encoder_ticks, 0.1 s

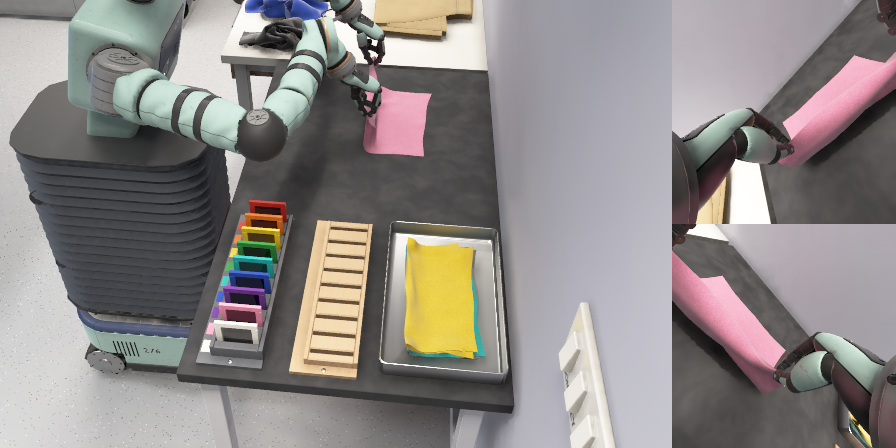R joints 93 47 -62 108 90 -110 113, 567 -59 92, -3 0 -100, 100 1 -3, 0, tips 14 41 102, 14 52 104, 6 37 53. L joints 94 62 -66 114 91 -99 106, 565 136 101, -3 0 -100, -100 -1 3, 0, tips 14 -44 102, 14 -56 105, 6 -38 53. Torso joints 136. Base. Camera 621 -1311 973, -7 71 -70, 100 9 0
3106,2579,1340,3277,3074,792,3336,0,14,41,102,14,52,104,6,37,53,3120,2758,1298,3351,3086,919,3253,0,14,-44,102,14,-56,105,6,-38,53,136,0,0,2048

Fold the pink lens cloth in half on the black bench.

3102,2573,1340,3261,3058,800,3328,0,15,51,97,15,41,100,6,37,53,3114,2750,1301,3328,3076,932,3227,0,14,-47,100,14,-50,103,6,-38,53,136,0,0,2048
